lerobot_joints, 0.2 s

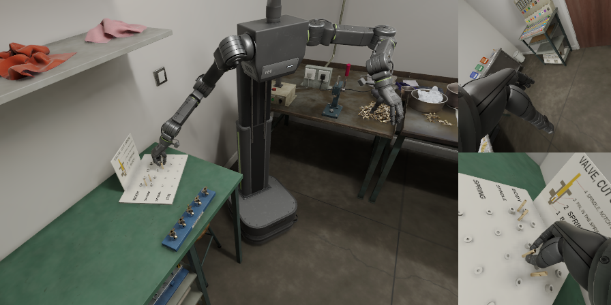R joints -46 10 55 94 15 -46 50, 20 -618 44, 0 0 -100, 0 -100 0, 3, tips 12 28 105, 13 50 106, 6 36 62, -8 34 55, -18 33 50. L joints 80 60 -87 118 50 -69 64, 523 221 316, 0 0 -100, -100 0 0, 81, tips 13 10 103, 18 -89 104, 3 -90 105, -11 -90 102, -24 -88 86. Torso joints 930. Base. Camera 1047 -675 880, -71 30 -64, 44 90 -6
{"right_j1.pos": -46.3, "right_j2.pos": 9.7, "right_j3.pos": 54.6, "right_j4.pos": 94.1, "right_j5.pos": 14.7, "right_j6.pos": -46.4, "right_j7.pos": 49.7, "right_grip.pos": 4, "right_thumb_x.pos": 12.3, "right_thumb_y.pos": 27.6, "right_thumb_z.pos": 104.6, "right_index_x.pos": 13.0, "right_index_y.pos": 50.2, "right_index_z.pos": 105.8, "right_middle_x.pos": 5.6, "right_middle_y.pos": 36.3, "right_middle_z.pos": 61.9, "right_ring_x.pos": -8.1, "right_ring_y.pos": 33.8, "right_ring_z.pos": 55.2, "right_little_x.pos": -17.9, "right_little_y.pos": 33.2, "right_little_z.pos": 50.3, "left_j1.pos": 79.9, "left_j2.pos": 60.4, "left_j3.pos": -87.0, "left_j4.pos": 117.7, "left_j5.pos": 50.1, "left_j6.pos": -68.7, "left_j7.pos": 64.4, "left_grip.pos": 100, "left_thumb_x.pos": 12.6, "left_thumb_y.pos": 10.3, "left_thumb_z.pos": 103.3, "left_index_x.pos": 17.7, "left_index_y.pos": -89.0, "left_index_z.pos": 104.3, "left_middle_x.pos": 3.3, "left_middle_y.pos": -89.5, "left_middle_z.pos": 105.3, "left_ring_x.pos": -10.5, "left_ring_y.pos": -90.1, "left_ring_z.pos": 102.1, "left_little_x.pos": -23.7, "left_little_y.pos": -87.9, "left_little_z.pos": 85.7, "t1.pos": 929.9, "forward.pos": 0.0, "left.pos": 0.0, "turn_left.pos": 0.0}

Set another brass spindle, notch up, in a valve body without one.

{"right_j1.pos": -45.9, "right_j2.pos": 9.8, "right_j3.pos": 54.5, "right_j4.pos": 93.5, "right_j5.pos": 14.4, "right_j6.pos": -46.0, "right_j7.pos": 49.7, "right_grip.pos": 0, "right_thumb_x.pos": 12.3, "right_thumb_y.pos": 32.5, "right_thumb_z.pos": 104.6, "right_index_x.pos": 14.0, "right_index_y.pos": 43.8, "right_index_z.pos": 105.8, "right_middle_x.pos": 4.8, "right_middle_y.pos": 36.4, "right_middle_z.pos": 61.4, "right_ring_x.pos": -8.1, "right_ring_y.pos": 33.9, "right_ring_z.pos": 55.2, "right_little_x.pos": -17.7, "right_little_y.pos": 33.2, "right_little_z.pos": 50.5, "left_j1.pos": 79.9, "left_j2.pos": 60.4, "left_j3.pos": -87.0, "left_j4.pos": 117.7, "left_j5.pos": 50.1, "left_j6.pos": -68.7, "left_j7.pos": 64.4, "left_grip.pos": 100, "left_thumb_x.pos": 12.6, "left_thumb_y.pos": 10.3, "left_thumb_z.pos": 103.3, "left_index_x.pos": 17.7, "left_index_y.pos": -89.0, "left_index_z.pos": 104.3, "left_middle_x.pos": 3.3, "left_middle_y.pos": -89.5, "left_middle_z.pos": 105.3, "left_ring_x.pos": -10.5, "left_ring_y.pos": -90.1, "left_ring_z.pos": 102.1, "left_little_x.pos": -23.7, "left_little_y.pos": -87.9, "left_little_z.pos": 85.7, "t1.pos": 929.9, "forward.pos": 0.0, "left.pos": 0.1, "turn_left.pos": 0.0}
